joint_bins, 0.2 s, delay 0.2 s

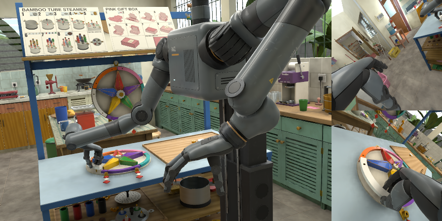R joints 18 14 25 54 -22 -100 132, 390 -551 866, 2 -2 -100, -90 -44 -1, 15, tips 17 30 123, 25 61 124, 6 60 124, -14 43 56. L joints 49 134 -97 134 -159 -17 -123, 300 367 1083, 18 -10 -98, -86 47 -20, 96, tips 17 13 122, 29 -106 123, 6 -107 125, -18 -107 121. Torso joints 852. Base. Camera 602 953 1381, -38 -91 -18, -92 39 -7

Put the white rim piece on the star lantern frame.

130 130 127 120 129 133 130 0 128 128 128 128 128 128 128 128 128 128 128 128 128 128 128 128 128 129 128 255 128 128 128 128 128 128 128 128 128 128 128 128 128 128 128 128
